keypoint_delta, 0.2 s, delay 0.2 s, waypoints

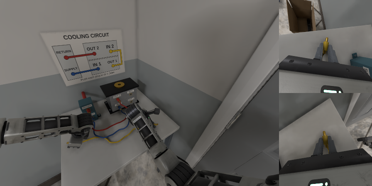R 81 509 376, 51 82 26, 31 10 -94, 16. L -340 508 275, -56 82 6, -14 -17 97, 16. Base. Head -15 36. Camera 542, 0 59 81, 100 0 0

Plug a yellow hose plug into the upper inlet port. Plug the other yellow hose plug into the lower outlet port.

R518499485493496510494490546 L534495427519502521507499553 B500500500 E499500
